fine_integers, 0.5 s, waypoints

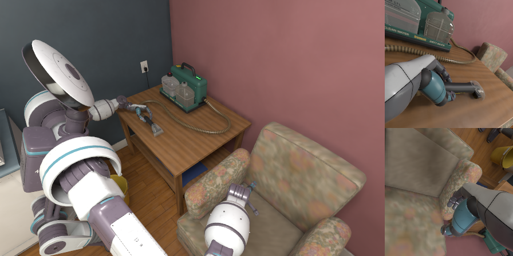R 701 -467 850, 95 9 -30, -32 40 -86, 62, tips 21 17 154, 29 99 155, 6 100 155. L 597 469 740, -1 -83 -56, -100 1 1, 25, tips 23 -32 153, 29 -80 154, 5 -75 154. Base. Camera 121 -728 1797, 45 58 -68, 79 -61 0
70139,-46669,85039,-11148,15896,-6942,6227,2082,1672,15370,2930,9914,15516,572,9963,15468,59703,46860,74041,16327,-16311,8489,2491,2266,-3195,15267,2860,-7975,15427,537,-7478,15449,0,0,0

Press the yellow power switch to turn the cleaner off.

70126,-46685,85035,-11145,15892,-6938,6261,2086,1681,15372,2933,9949,15516,594,9996,15431,59705,46863,73855,16353,-16447,8402,1019,2516,-5883,14472,2955,-5973,14733,651,-6985,15249,5,-9,1
